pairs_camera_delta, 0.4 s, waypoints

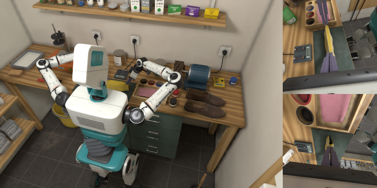R -106 -90 1547, -43 50 75, -29 71 -64, 3. L -278 -124 1586, 49 69 54, -29 71 -64, 2. Base. Camera 1149, -3 -69 -72

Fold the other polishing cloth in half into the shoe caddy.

R: position x=+61 y=-30 z=-37 rotation rx=+5.0 ry=+1.1 rz=-1.3 grip=+1 | L: position x=+60 y=-30 z=-38 rotation rx=+5.0 ry=+0.6 rz=-0.8 grip=+3 | base forward=+0 left=+0 turn_left=+0.0
